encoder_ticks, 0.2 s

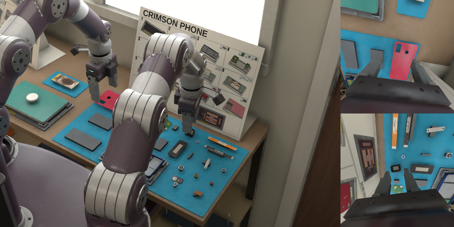R joints -12 57 7 72 0 45 -92, 555 -80 47, 0 0 -100, -97 -24 0, 37. L joints 3 46 12 84 0 39 -95, 526 216 67, 0 0 -100, 100 -2 0, 78. Torso joints 714. Base. Camera -397 -586 1066, 63 38 -67, 52 -85 1
1907,2691,2129,2866,2050,2555,1003,37,2087,2567,2182,2999,2050,2489,969,78,714,0,0,2048

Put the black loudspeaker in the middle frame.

1912,2702,2124,2851,2048,2562,989,37,2087,2567,2182,2999,2050,2490,969,78,714,0,0,2048
